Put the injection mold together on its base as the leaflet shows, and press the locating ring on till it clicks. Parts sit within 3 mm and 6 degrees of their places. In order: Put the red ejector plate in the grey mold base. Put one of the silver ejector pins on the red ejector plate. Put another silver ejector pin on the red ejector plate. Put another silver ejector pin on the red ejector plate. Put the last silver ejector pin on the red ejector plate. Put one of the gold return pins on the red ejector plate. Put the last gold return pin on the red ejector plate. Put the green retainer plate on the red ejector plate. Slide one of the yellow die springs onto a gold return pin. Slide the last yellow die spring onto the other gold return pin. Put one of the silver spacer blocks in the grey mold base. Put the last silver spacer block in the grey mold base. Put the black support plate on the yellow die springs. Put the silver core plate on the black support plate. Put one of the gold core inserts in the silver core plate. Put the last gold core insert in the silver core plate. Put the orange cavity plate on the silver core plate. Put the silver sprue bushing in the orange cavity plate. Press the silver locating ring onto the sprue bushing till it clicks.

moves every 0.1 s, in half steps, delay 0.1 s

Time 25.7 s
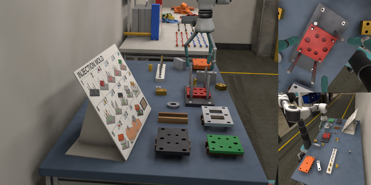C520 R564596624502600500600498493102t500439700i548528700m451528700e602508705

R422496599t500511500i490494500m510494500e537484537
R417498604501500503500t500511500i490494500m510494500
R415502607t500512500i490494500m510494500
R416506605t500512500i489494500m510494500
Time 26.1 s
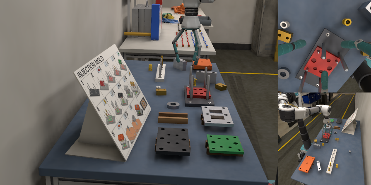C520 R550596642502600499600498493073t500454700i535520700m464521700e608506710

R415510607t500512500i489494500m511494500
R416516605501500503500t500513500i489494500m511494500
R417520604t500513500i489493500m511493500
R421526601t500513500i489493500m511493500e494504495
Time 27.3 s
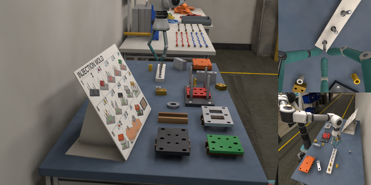C520 R523605677501600499600499493016t500485700i512507700m487507700e606508709

hold
R502512496
R503524495501500503500
R505536496
R504536497
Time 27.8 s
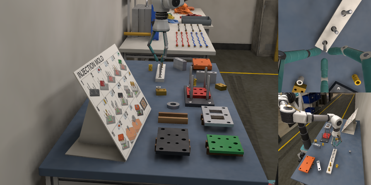C520 R523607677500600500600500493017t500485699i513508700m487507700e606510708

R504534497
R503528499
R503518499
hold
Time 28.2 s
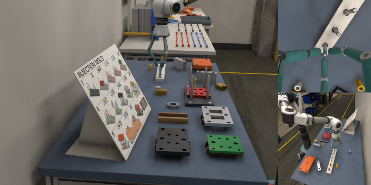C520 R523613677500600500600500493017t500485699i513508700m487507700e606512708

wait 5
R504496497
hold
hold
hold
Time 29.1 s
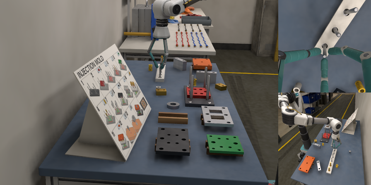C520 R523614677500600500600500493017t500485699i513508700m487507700e606512708

Rt500504500i495497500m505498500
hold
Rt500504501i495497500m505497500
Rt500504501i495497500m505497500
Rt500505500i495497500m505497500
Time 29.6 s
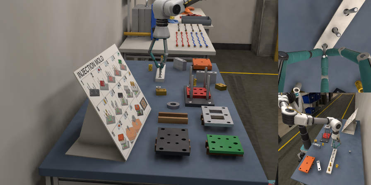C520 R523614677500600500600500493006t500490700i508505700m492504700e606512708

Rt500503499i497498499m503498499
Rt500507497i492495496m508495496
Rt500510495i487492493m513492493
hold
Rt500510496
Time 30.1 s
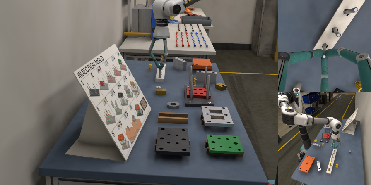C520 R523614677500600500600500493003t500491699i506504700m494504700e606512708

hold
hold
R502478496
R502458496
R502432488e502472505
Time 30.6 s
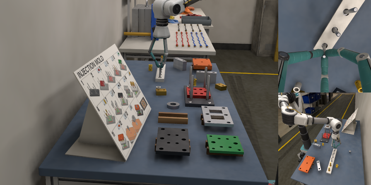C520 R523612677499600500600500493003t500491699i506504699m494504699e606511708

R504420475e498466504
R503430441e485472490
R506452409501500498500e475486478
R512470380e464496466
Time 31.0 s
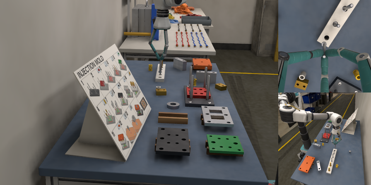C520 R523601669499600500600501493003t500491699i506504699m494504699e605507708

R519480371e466498466
R534482369500502500500
R547484374
R564482385
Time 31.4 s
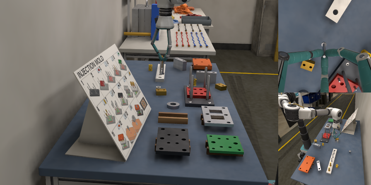C520 R527598648500600500600500493003t500491699i506504699m494504699e599506702

R580482393
R597484408
R607484420498502499500e507494508
R611486433e511494513
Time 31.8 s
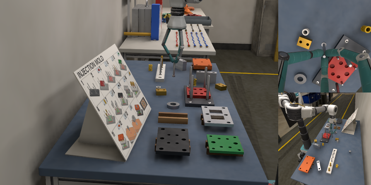C520 R541596631499600500600501492003t500491699i506504699m494504699e599506701

R607488445499502497500
R592506457
R572526470
R546544481
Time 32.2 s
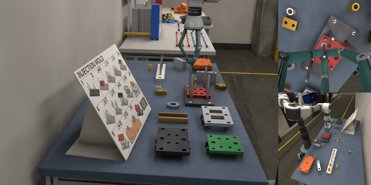C520 R557596623500600500600500491003t500491699i506504699m494504699e600507703

R523550490
R510538494
R504520497
hold
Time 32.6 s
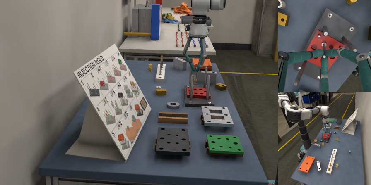C520 R560603622501600500600499491003t500491699i506504699m494504699e600511702

hold
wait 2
R504502497
R505506496t500509497
R505510496
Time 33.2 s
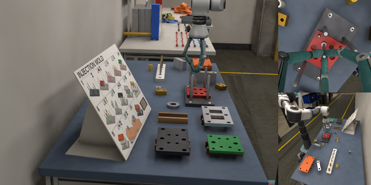C520 R560604622500600500600500492003t500491699i506504699m494504699e600512702

R505510496501500503500
R504510497
R504510497
hold
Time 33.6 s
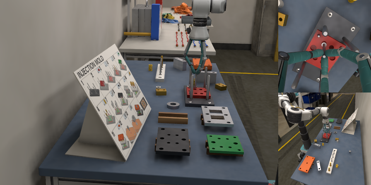C520 R560606622500600500600500492003t500491699i506504699m494504699e600513702

R502506496
hold
R501504498
R501506498
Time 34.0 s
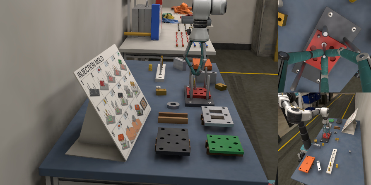C520 R560607622500600500600500492003t500491699i506504699m494504699e600513701

R501508498
R504506497
hold
hold
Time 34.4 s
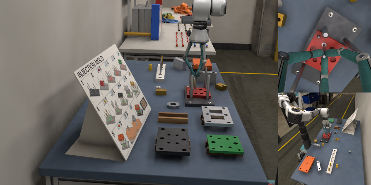C520 R560609622499600500600501492003t500491699i506504699m494504699e600514701

R501498498
R501498498
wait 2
Rt500506498i490494496m510495496
Rt500502500i497498499m503498499
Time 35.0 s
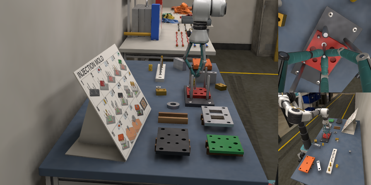C520 R560609622499600500600501492003t500491699i506504699m494504699e600514701

Rt500499500i501500500m499500500
Rt500499500i501501500m499501500
Rt500498500i501501500m499501500
Rt500498500i502501500m498501500
Rt500497500i503502500m497501500
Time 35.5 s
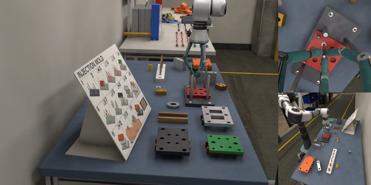C520 R560609622499600500600501492008t500488700i508505700m492505700e600514701

Ri504502500m496502500
Rt500499500
hold
hold
hold
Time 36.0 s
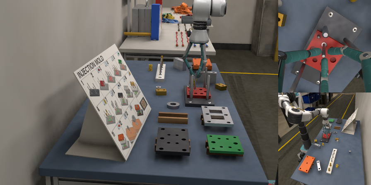C520 R560609622499600500600501492015t500486700i512507700m488507700e600514701

R503476499
R502454501
R495434511500502500500
R487428525
R474438545501504498500
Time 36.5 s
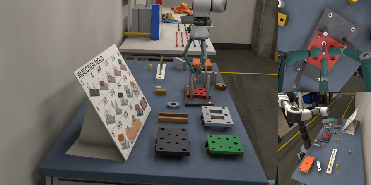C520 R560602623499600500600501491015t500486700i512507700m488507700e601510703

R466454561501504498500
R460474574501506498500e532476534
R457490579500506500500e533482533
R453502586500506500500
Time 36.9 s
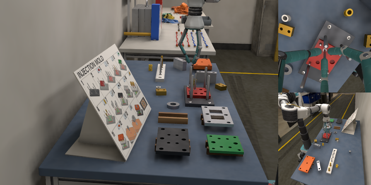C520 R554595634500600500599500488015t500486700i512507700m488507700e606506708

R451510592
R446516600502506501500
R443520606502506501500
R440520611502508501500
